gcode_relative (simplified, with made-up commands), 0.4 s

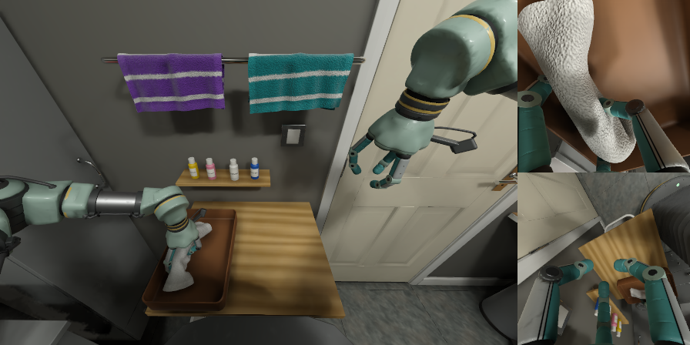R 435 -255 370, 21 0 -98, -48 87 -10, 36, tips 0 -26 147, 22 13 146, -22 13 147. L 438 234 36, 0 0 -100, -1 -100 0, 80, tips 0 -4 140, 60 -36 146, -60 -36 146. Base. Head 0 35. Camera 114 0 598, 82 0 -58, 0 -100 0

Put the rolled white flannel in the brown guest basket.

T1 G91 G1 X0.0 Y0.0 Z0.0 A0.0 B0.0 C0.0 S35.7
T2 G91 G1 X0.4 Y9.6 Z-6.9 A0.0 B0.0 C0.0 S78.9
